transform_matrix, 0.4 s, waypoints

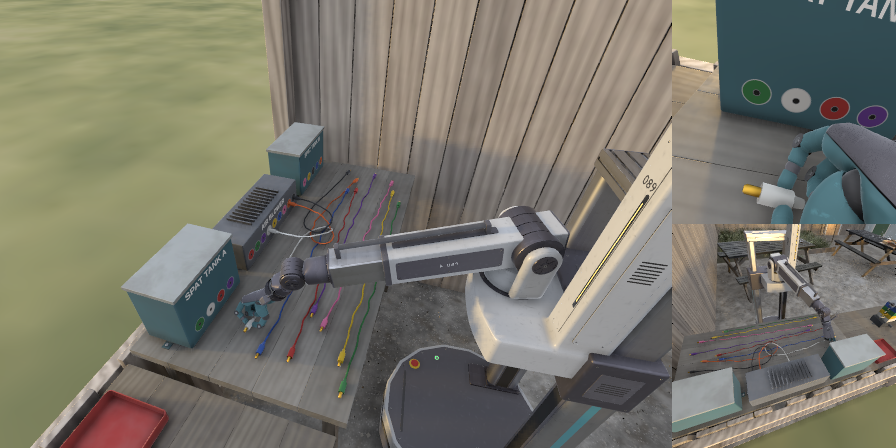R 738 191 31, 5 41 -91, 94 -33 -10, 0, tips 16 35 104, 24 59 104, 7 32 74, -8 28 68, -17 31 58. Base. Camera 382 748 902, 15 -77 -62, -98 -21 2
matrix: 0.343 0.938 0.052 0.738 0.848 -0.333 0.412 0.191 0.403 -0.097 -0.910 0.031; gripper: 0.000; thumb: 0.016 0.035 0.104; index: 0.024 0.059 0.104; middle: 0.007 0.032 0.074; ring: -0.008 0.028 0.068; little: -0.017 0.031 0.058
base: 0.000 0.000 0.000

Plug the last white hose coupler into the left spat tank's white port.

matrix: 0.712 0.668 0.217 0.761 0.585 -0.735 0.343 0.189 0.389 -0.118 -0.914 0.046; gripper: 0.001; thumb: 0.022 0.060 0.085; index: 0.025 0.037 0.084; middle: 0.007 0.033 0.070; ring: -0.008 0.028 0.064; little: -0.017 0.031 0.057
